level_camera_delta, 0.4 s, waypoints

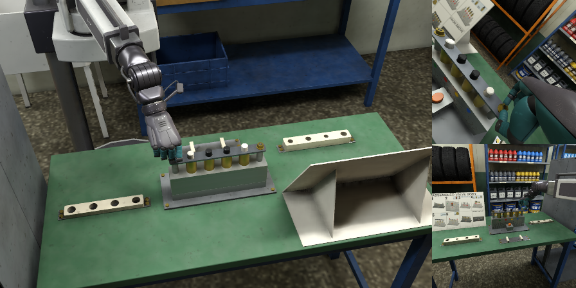R -126 863 884, 1 100 0, 43 0 -90, 0, tips 16 35 104, 19 60 105, 7 33 70, -8 29 64, -17 31 57. Base. Camera 1014, -1 68 74, 100 1 0

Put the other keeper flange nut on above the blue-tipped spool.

R501500503500606499500t501502498i501493496m500500500r500500499l501500501
